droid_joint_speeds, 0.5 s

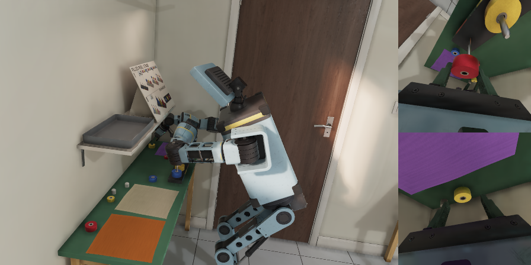R joints 77 50 -40 75 50 -68 21, 663 -472 54, 49 -7 -87, 14 99 0, 72. L joints 103 -10 -83 91 54 -73 38, 414 -238 134, 24 -48 -84, 89 46 -1, 57. Torso joints 369. Base. Camera 162 1384 804, 10 -94 -33, -99 -13 9

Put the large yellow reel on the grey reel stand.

[0.00, 0.00, 0.00, -0.01, 0.00, 0.00, -0.01, 0.35, -0.03, 0.00, -0.02, -0.01, -0.02, 0.02, -0.01, 0.53, 0.000, 0.000, 0.000, 0.000]
